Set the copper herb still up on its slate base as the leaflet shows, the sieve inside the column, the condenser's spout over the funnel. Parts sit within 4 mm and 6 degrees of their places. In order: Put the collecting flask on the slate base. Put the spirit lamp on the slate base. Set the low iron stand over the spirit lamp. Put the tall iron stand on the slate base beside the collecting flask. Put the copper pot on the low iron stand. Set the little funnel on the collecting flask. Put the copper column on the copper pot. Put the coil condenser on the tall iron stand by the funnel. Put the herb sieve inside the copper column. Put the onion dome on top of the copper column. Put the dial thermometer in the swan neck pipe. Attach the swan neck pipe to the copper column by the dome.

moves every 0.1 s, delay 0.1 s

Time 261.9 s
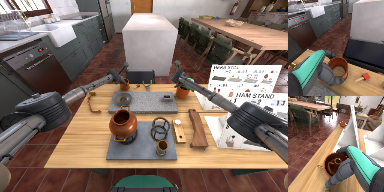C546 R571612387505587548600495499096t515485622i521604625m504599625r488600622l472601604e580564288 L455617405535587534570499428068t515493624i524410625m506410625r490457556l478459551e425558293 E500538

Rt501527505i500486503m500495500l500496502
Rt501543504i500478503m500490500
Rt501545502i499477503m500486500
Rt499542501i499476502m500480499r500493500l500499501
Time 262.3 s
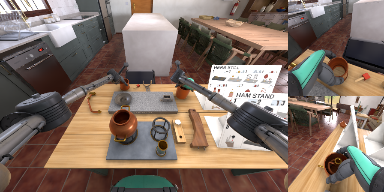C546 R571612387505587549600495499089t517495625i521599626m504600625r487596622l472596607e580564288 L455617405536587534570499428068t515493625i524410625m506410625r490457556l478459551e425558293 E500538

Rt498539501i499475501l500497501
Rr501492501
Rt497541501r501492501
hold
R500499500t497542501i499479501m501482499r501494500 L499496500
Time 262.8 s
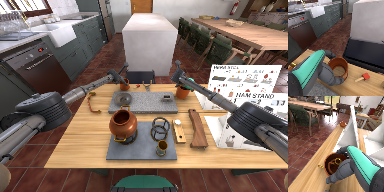C546 R571612387505587548600496499088t517494625i521596626m504598625r487594622l472593608e580564288 L455617405535587534570499428068t515493625i524410625m506410625r490457556l478459551e425558293 E500538

R500489500500497500500 L496482501e492490502
R500476500501492500500 L493465502e486483502
R501465499501487500500 L492452502e484480502
R499463498500483499500e528486491 L490446501e485479501
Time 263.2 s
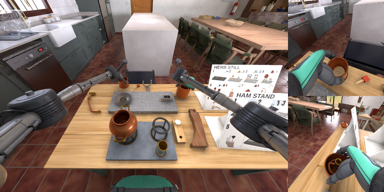C546 R571608387502587549600496504088t514494625i521595626m504598625r487595622l472593608e583563286 L453610406535587534570500428068t515493625i524410625m506410625r490457556l478459551e422555293 E500538

R497463498500481500500e526485491 L489443502e487478501
R495464499500481500500e523486490 L489442503e491477502
R493466498500481500500e519488491 L489443503e494477502
R490467498500481500500e516489493 L489444503e497476502
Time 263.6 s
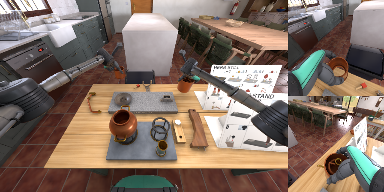C546 R569593387489587548595495530088t514494625i521595626m504598625r487595622l472593608e594557283 L449587407536587534570499428068t515493625i524410625m506410625r490457556l478459551e416546293 E500538

R486468498500482500500e513489494 L490446503500500500500
R483470498500482500500e510490496 L491451502
R480472498500481500500e507491497 L492460502
R477475497500481501500e505492498 L494471501
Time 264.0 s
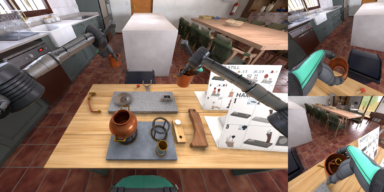C546 R563580386477587543584495555088t514494625i521595626m504598625r487595622l472593608e599552280 L445564408536587533569499428068t515493625i524410625m506410625r490457556l478459551e415536294 E500538

R474479497500481501500e502494500 L497484500
R472482497500481500500e500495502 L499494499
R470485497501481500500t501541501i499480501e498496503
R469489497500482500500e497497504
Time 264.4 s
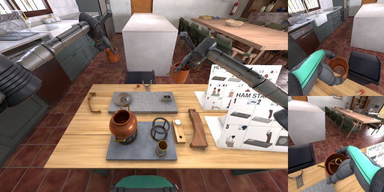C546 R552571385466587535565495576088t514494625i521595626m504598625r487595622l472593608e600550280 L443557409536587533569499428068t515493625i524410625m506410625r490457556l478459551e416532295 E500538

R468490496500482500500e495498505
R468493496500481500500e494499505
R468494497500481501500e492499506
R468497497500481501500e491500507
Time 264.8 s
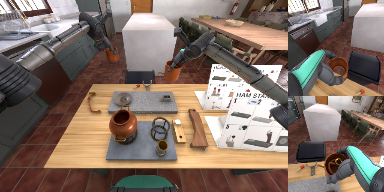C546 R538568383458588524542495591088t514494625i521596626m504599625r487595622l472593608e598549282 L443557409536587533569499428068t515493625i524410625m506410625r490457556l478459551e416532295 E500538

R467498497501482500500
R467498497501482500500
R467498497500481500500
R467498496500481500500
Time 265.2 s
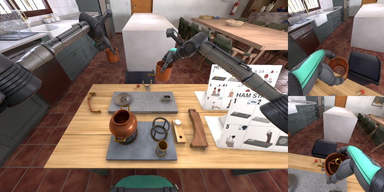C546 R524568382453587512516495599088t514494625i521596626m504599625r487595622l472593608e593549286 L443557409536587533569499428068t515493625i524410625m506410625r490457556l478459551e416532295 E500538

R467498496500482500500
R467497497500482500500t500539501m501481499r501492501
R466498497500481500500
R466498497501481500500
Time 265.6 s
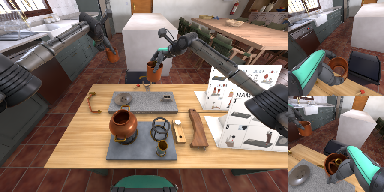C546 R509567380452588498488496599088t514494625i521596626m504598625r487595622l472593608e585549291 L443557409536587533569499428068t515493625i524410625m506410625r490457556l478459551e416532295 E500538

R467498497501482501500
R467497497500482501500m500481499r500494500
R466498496500482500500 L500498499
R466498496500482500500
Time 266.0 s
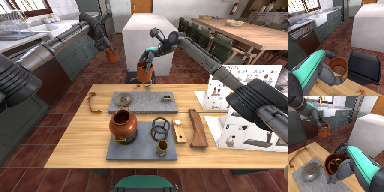C546 R495567379454587485461495592088t514494625i521595626m504598625r487595622l472593608e573549296 L443557409536587533569499428068t515493625i524410625m506410625r490457556l478459551e416532295 E500538

R468498497501483500500
R471498498501484500500r501493501
R477498498501487500500
R483498497500491500500
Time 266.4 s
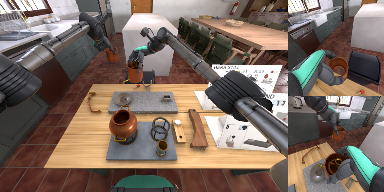C546 R482567377459587473439495579088t514494625i520595626m504598625r487595622l472593608e556544299 L443557409536587533569499428068t515493625i524410625m506410625r490457556l478459551e416532295 E500538

R492498498500495499500
R498498499501499499500
hold
hold
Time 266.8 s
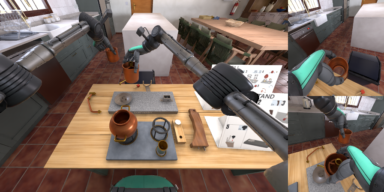C546 R477567377462588470432495573088t514494625i520595626m504598625r487595622l472593608e548540300 L443557409536587533569499428068t515493625i524410625m506410625r490457556l478459551e417532295 E500538

hold
hold
Rt500538502r501494500
L499498498
hold
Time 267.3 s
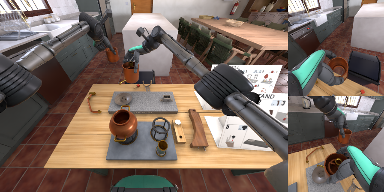C546 R477568377462588471432495573088t514494625i520595626m504598625r487595622l472593608e548540299 L443557409536587533569499428068t515493625i524410625m506410625r490457556l478459551e416532295 E500538

hold
hold
B500497503
B499487510
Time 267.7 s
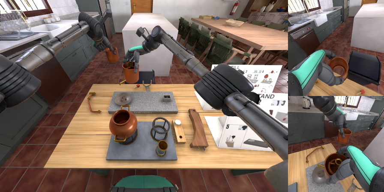C546 R477568377462588471432495573088t514493624i520595626m504598625r487595622l472593608e548540299 L443557408536587533569499428068t515493625i524410625m506410625r490457556l478459551e416532295 E500538

B497474520
B495462529
R506496498500500501500 B494453536
B493449539
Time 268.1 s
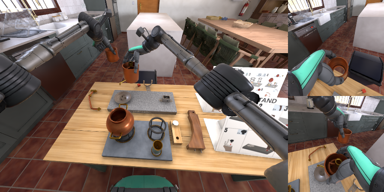C546 R477568377462588470432495573088t514493624i520595626m504598625r487595622l472593608e547540299 L443557408536587533569499428068t515493625i524410625m506410625r490457556l478459551e415532296 E500538

B494450539
Rt501538502r501493501 B495455535
B496464528
B497477518
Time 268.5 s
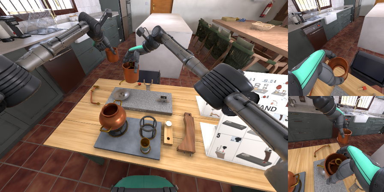C546 R477567377462587470432495573088t514493624i520595626m504598625r487595622l472593608e546540299 L443557409536587533569499428068t515493625i524410625m506410625r490457556l478459551e414532296 E500538

B498489509
Rr501495500 B497491508
B493482515
R501498498 Li498517499m501514498 B489470524
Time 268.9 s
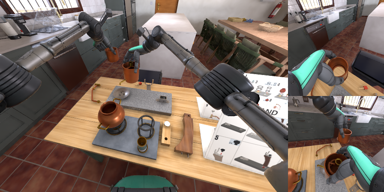C546 R477568377462588470432496573088t514493624i520595626m504598626r487595622l472593608e549540299 L443557408536587533569499428068t515493625i524410625m506410625r490457556l478459551e417532295 E500538

B487461530
B485455534
B484453537
B485455536
